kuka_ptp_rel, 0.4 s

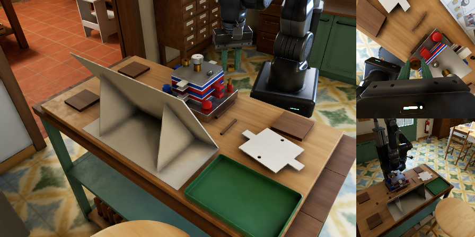R joints 16 12 95 0 73 -44, 399 -164 182, 0 0 -100, 47 -88 0, 27. Torso joints 328. Base. Camera 1228 34 645, -71 -34 -62, -39 92 -6

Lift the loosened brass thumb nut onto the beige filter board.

PTP_REL {A1 -9.03, A2 1.79, A3 10.92, A4 0.02, A5 -12.75, A6 8.96}
GRIP(0.0)
